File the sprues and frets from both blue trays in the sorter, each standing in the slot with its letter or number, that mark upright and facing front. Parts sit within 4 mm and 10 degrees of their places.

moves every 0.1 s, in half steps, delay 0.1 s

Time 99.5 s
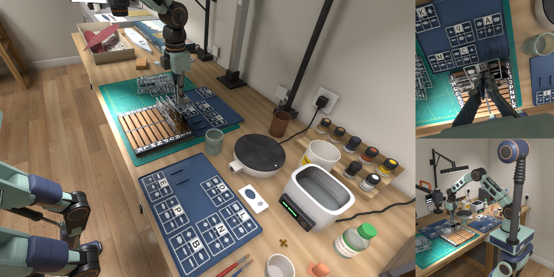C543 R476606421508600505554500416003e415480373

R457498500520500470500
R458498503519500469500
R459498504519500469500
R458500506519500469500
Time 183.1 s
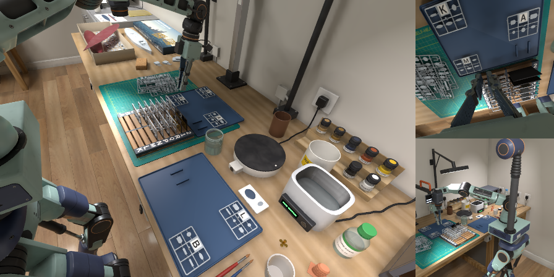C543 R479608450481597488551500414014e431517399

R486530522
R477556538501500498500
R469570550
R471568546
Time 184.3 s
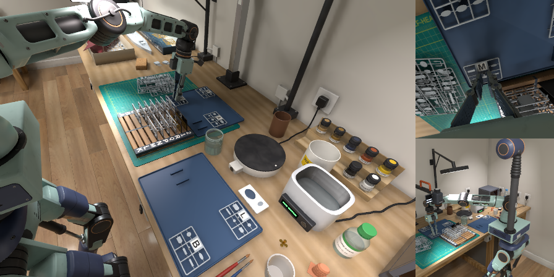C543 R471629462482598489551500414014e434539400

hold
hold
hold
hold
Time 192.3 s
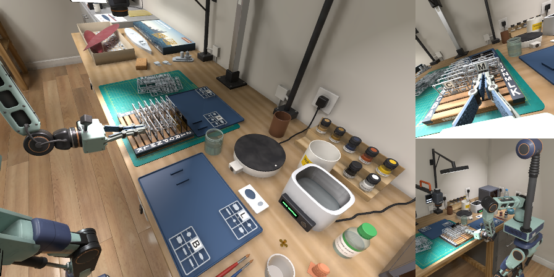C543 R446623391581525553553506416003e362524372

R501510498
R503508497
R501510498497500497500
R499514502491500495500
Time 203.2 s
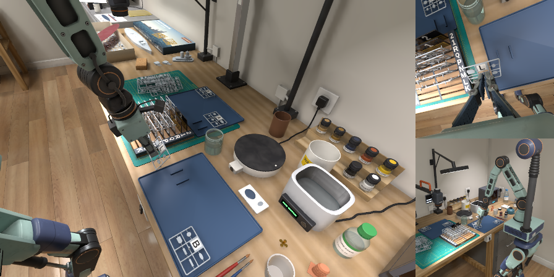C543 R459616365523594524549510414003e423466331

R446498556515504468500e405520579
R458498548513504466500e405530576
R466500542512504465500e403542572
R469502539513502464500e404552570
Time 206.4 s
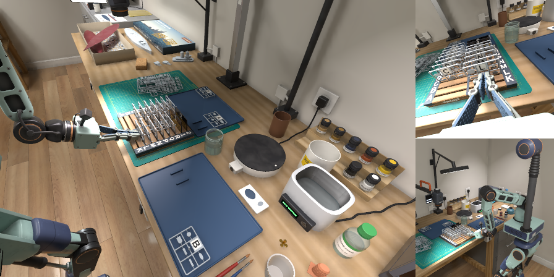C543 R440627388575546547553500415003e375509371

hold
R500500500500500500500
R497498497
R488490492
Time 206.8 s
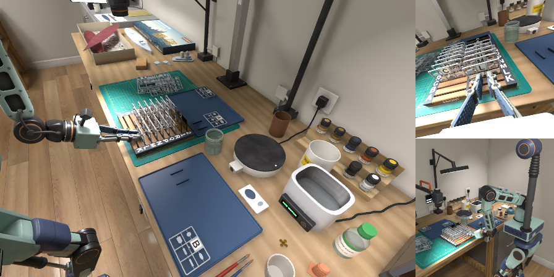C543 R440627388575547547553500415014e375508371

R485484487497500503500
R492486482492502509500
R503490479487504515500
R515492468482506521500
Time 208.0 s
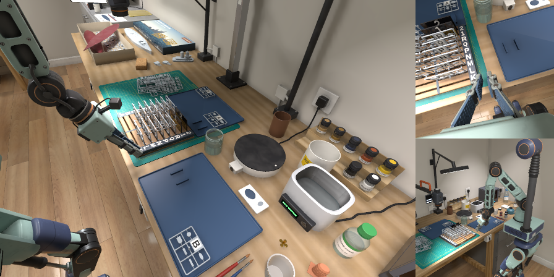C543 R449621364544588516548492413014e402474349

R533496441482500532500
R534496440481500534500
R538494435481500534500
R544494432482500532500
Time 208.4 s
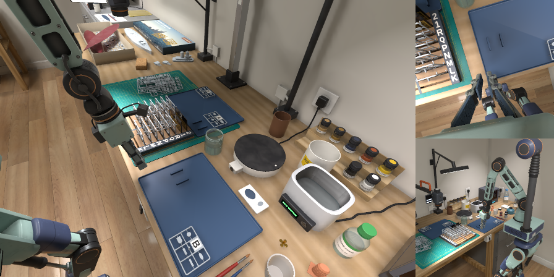C543 R457620349517598502551493414014e418468337

R552496426482500532500
R561496418484500531500
R568496416485500529500
R571496419486500528500
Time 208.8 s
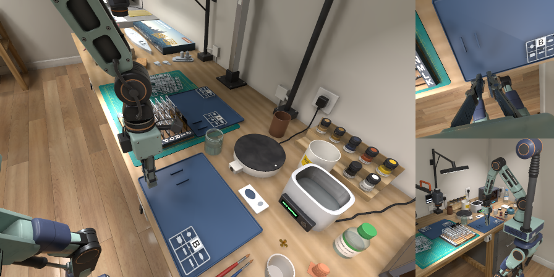C543 R470619332494599491552495415014e434471331

R574496421486498525500
R575496423489498522500
R577496421489500522500
R577498421489500522500
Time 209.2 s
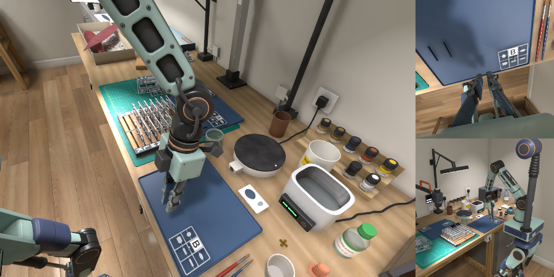C543 R485618317477596483553498416014e446478328

R569498430489498519500
R557498441491498516500
R542504457492500512500
R523516477
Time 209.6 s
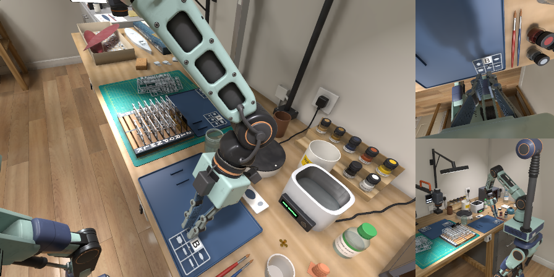C543 R499618302463590476554500416014e462494322

R509518492
R503510500500498500500
hold
R500502500
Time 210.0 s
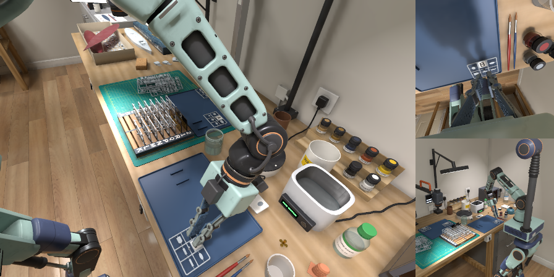C543 R501620301462589475555500416014e464496322

hold
hold
R491508495
R484520491
R481528489e502510507
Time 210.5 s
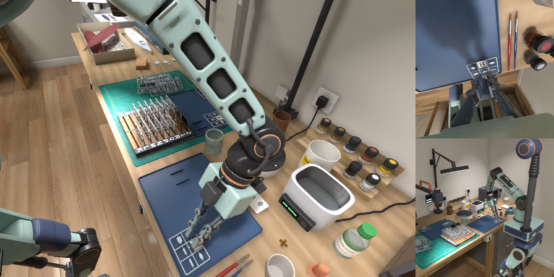C543 R499622300462589475555500416014e464497322

R484532488
R488530492
R495524496500502500500
hold
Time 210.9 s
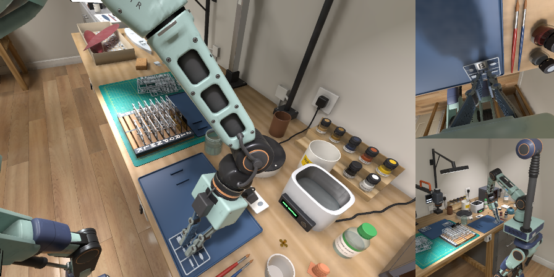C543 R496629298462589475554500416014e465500323

R500504500
hold
R500500500500500500486
hold
hold
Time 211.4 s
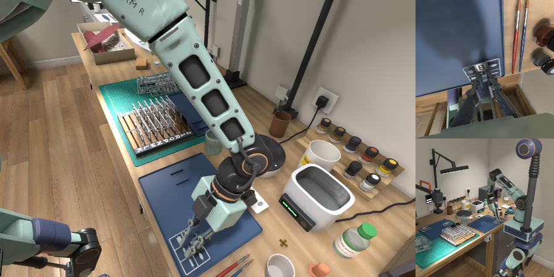C543 R496629298462589475554500416013e466500323

hold
hold
hold
hold
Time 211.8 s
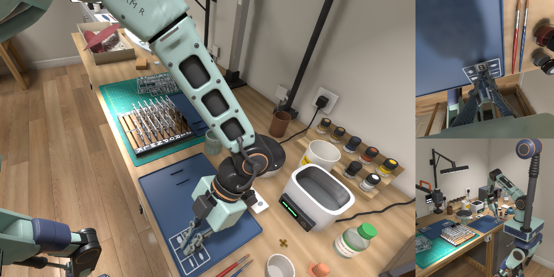C543 R496629298462589475554500416003e466500323

hold
R500484500
R499468502
R494460510501500496500
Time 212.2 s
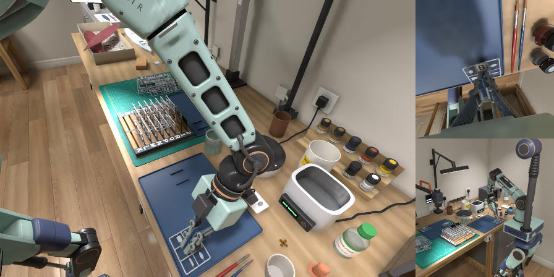C543 R496627298462589475554500416003e465499323

R484460521504500493500
R469470542509500487500
R453484563513500479500
R443490575515502476500
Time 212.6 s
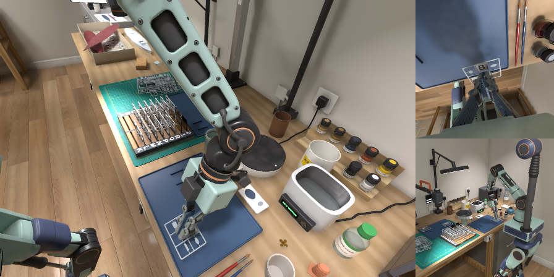C543 R491620305470593480554499416003e458488323

R438490584517502475500
R437492588517500475500
R435492589515500476500
R435492587517502478500
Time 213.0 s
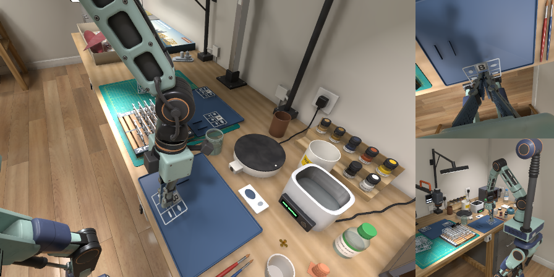C543 R476618326492599492553498415003e438472325

R436492585518502476500
R437492588517500475500
R437492588517500475500
R437494588517500475500
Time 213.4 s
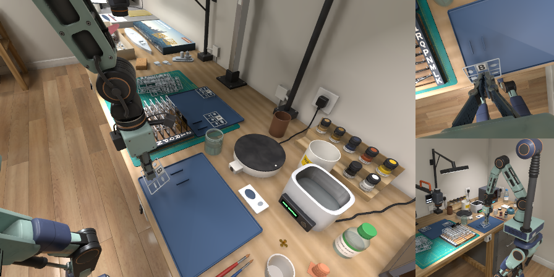C543 R462616345511599505552498415003e424465327

R435494587518498476500
R435494589518498476500
R437494588518498476500e440504535
R435494587520498475500e442510539
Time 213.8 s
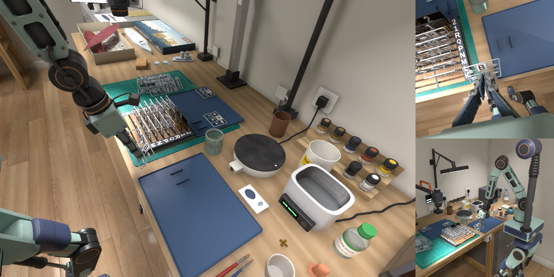C543 R450615362528595516553499415003e413464333

R435494587521498476500e435516544
R432494590522496474500e428524549
R434494591522496474500
R435496590522498472500
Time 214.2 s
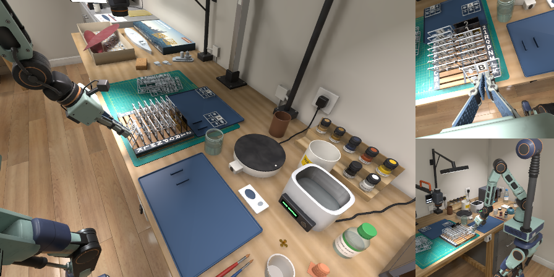C543 R434614384547582532554502416003e394470345

R438496586522498472500
R447498579522498472500
R461502569521498473500
R487510558516502472500
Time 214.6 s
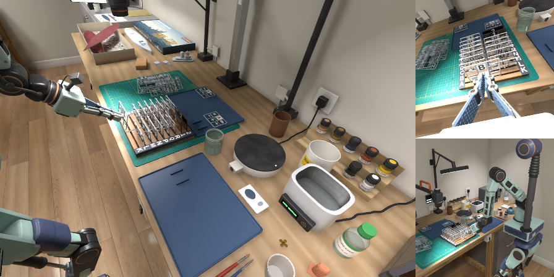C543 R423613399561567543555503417003e381478353

R506518548515504471500
R517524536512504474500
R516526524510502482500
R511528515506500490500
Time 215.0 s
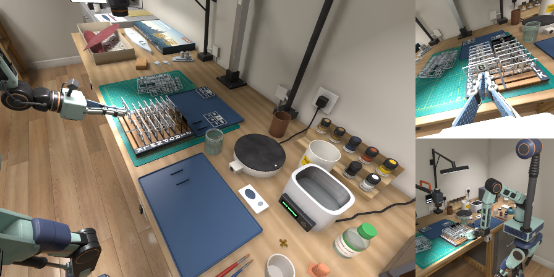C543 R425618409575547547553500415003e369498365

R508530509
R505520504
hold
hold
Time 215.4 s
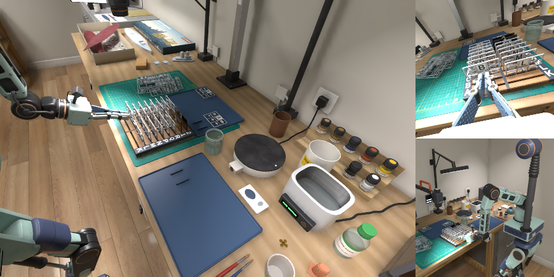C543 R426623410575545548553500415003e369503368

hold
R500498500493502496500
R497496500486502495500
R497502500490502496500
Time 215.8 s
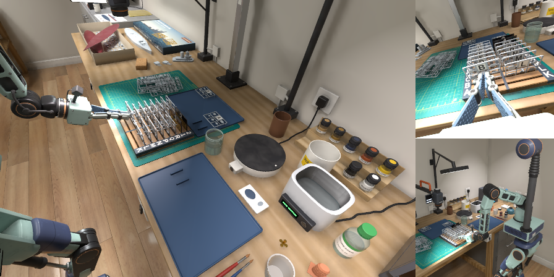C543 R426622410576546545553496415003e369503367

R500508500
R499512502
R497508503
R499510502503500503500
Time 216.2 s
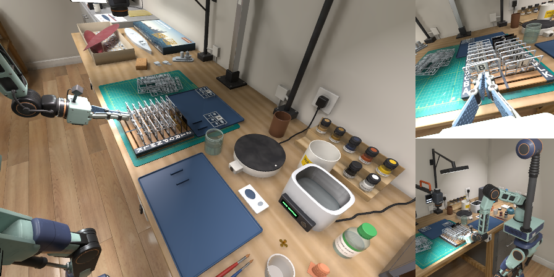C543 R426624410577546544552493415003e368504368

R500514497508500507500
R501516496508500507500
R501514496506500505500
R501508498
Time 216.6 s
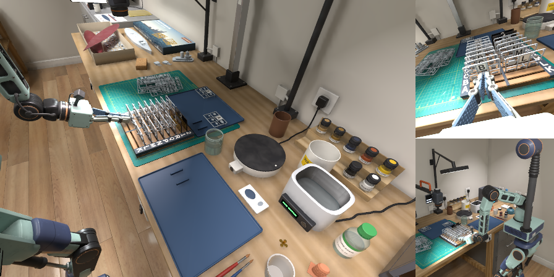C543 R426627410576547546552500415003e369507369

hold
R500502500500500500500
hold
hold
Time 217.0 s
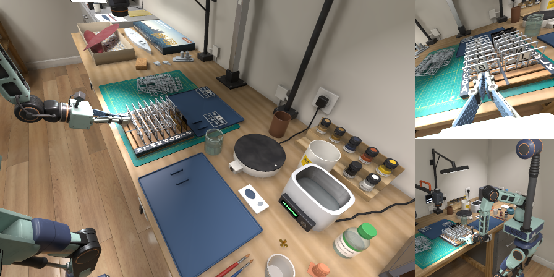C543 R426627410576546546552500415003e369507369

hold
hold
hold
R500502500500500500510
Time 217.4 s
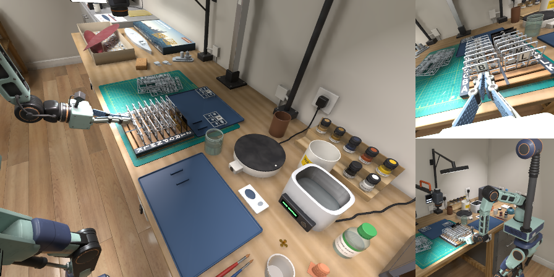C543 R426627410576546546552500415003e369507369

R500502500500500500508
hold
hold
R500498497
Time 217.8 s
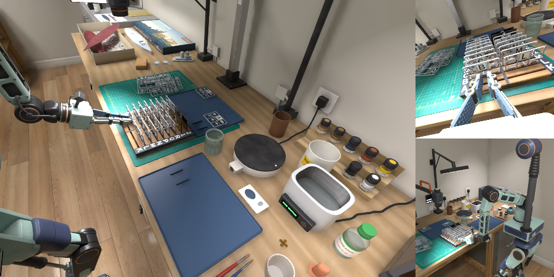C543 R426627410576546546552500415014e369507369

R492490493499500502500
R486480488497500503500
R496472480496500507500
R511468472493498515500
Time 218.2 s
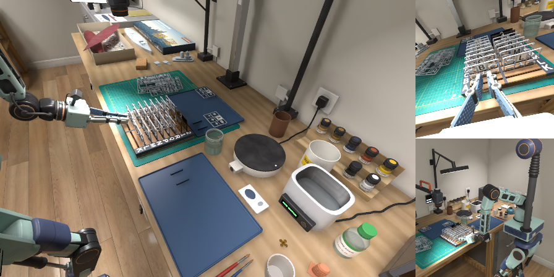C543 R424624408575548546552500415014e368504368

R530460465489498525500
R541450456485498532500
R549444450483498535500
R553442445484498537500
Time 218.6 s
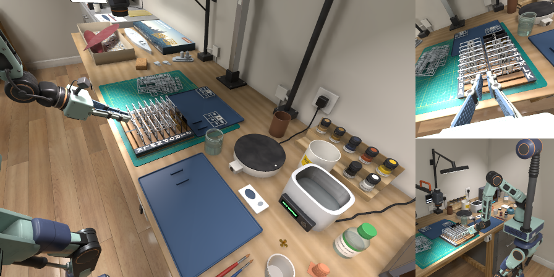C543 R432613398560569541554503416014e385478354

R560444441485498535500
R564450439485498535500
R573458441485498535500
R578470441484498534500
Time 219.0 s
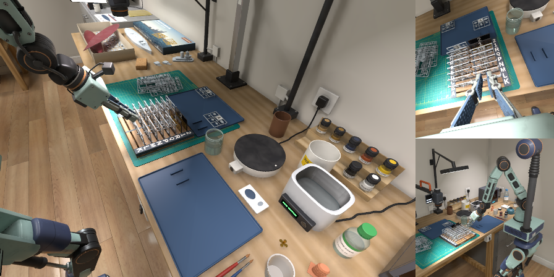C543 R446602385538586534554509416014e402461331

R582482442483498535500
R585490445481498534500
R588496444480500533500
R588500444478500531500
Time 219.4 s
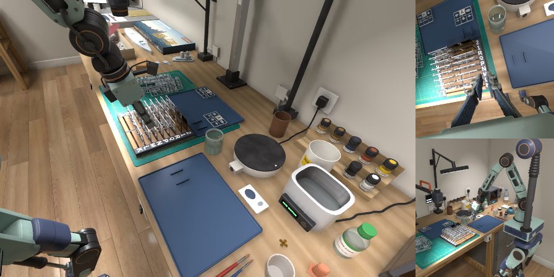C543 R465599373514597522552512415014e412460327

R587504449477498530500
R589506450477500530500
R589512456475500529500
R595516458475500529500
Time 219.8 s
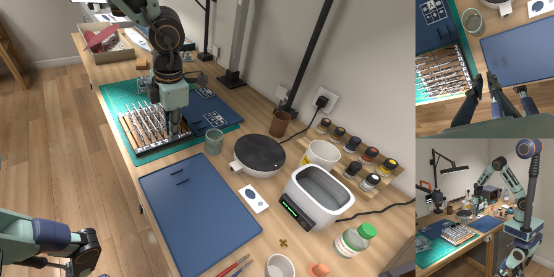C543 R482599363494600507550509414014e424468333

R597522462474500527500
R596526467475498526500
R587526473476498524500
R574524479480500523500
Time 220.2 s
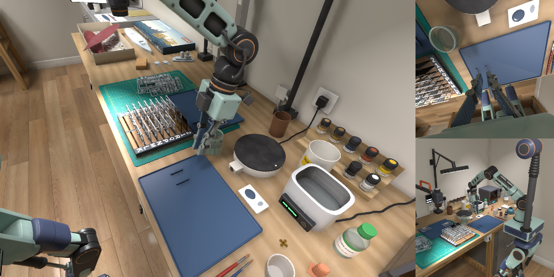C543 R505605354470594485550502413014e451497341

R554518486486500517500
R539514492489498512500
R521506497495498506500
hold
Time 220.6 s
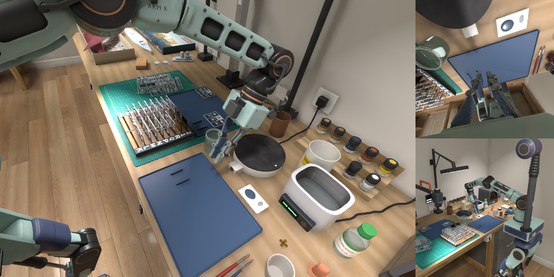C543 R514608351460589477550500413014e463517339

hold
hold
hold
hold
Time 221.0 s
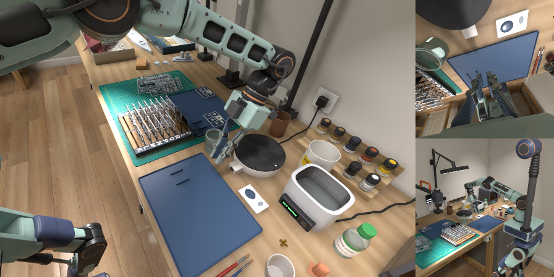C543 R514608351461589477550500414014e463516339

B501501500
B503504500
B507509500
B512515500
B517520500
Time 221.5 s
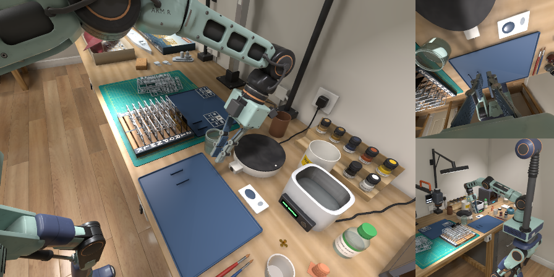C543 R514608354461589477550500414014e464516344

B521525500
B524528500
B526531500
B528534500
